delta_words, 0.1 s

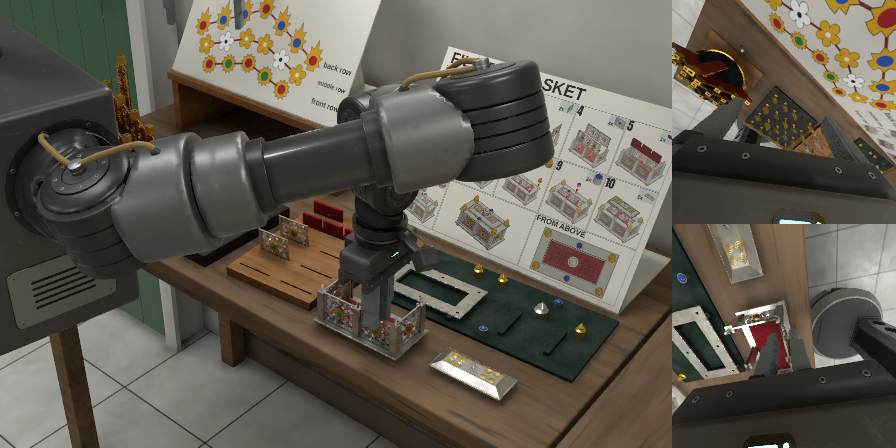R 59 726 952, 0 100 0, -62 0 -79, 16. L -221 501 1483, 0 100 0, 98 0 -20, 110. Base. Camera 788, 0 52 85, 100 -1 0

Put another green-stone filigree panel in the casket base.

R left 2 up 18 away 2 open 8 L right 0 B500500500
